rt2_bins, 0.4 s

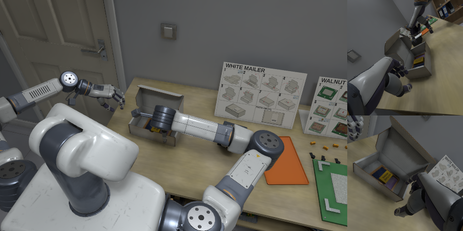R 503 -44 115, 5 0 -100, 100 -1 5, 56, tips 15 -2 125, 15 95 125, 6 43 74, -10 41 66, -21 39 59. L 576 208 106, 12 -36 -93, -30 88 -38, 30, tips 15 -24 124, 21 -69 126, 4 -70 125, -13 -70 122, -27 -72 109. Base. Camera -141 -211 894, 67 15 -72, 24 -97 2

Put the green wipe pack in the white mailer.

0 128 60 132 129 135 153 106 128 128 128 128 128 128 128 128 128 128 128 128 128 128 128 128 128 128 128 128 128 174 128 128 128 128 128 128 128 128 128 128 128 128 128 128 128 128 128 128
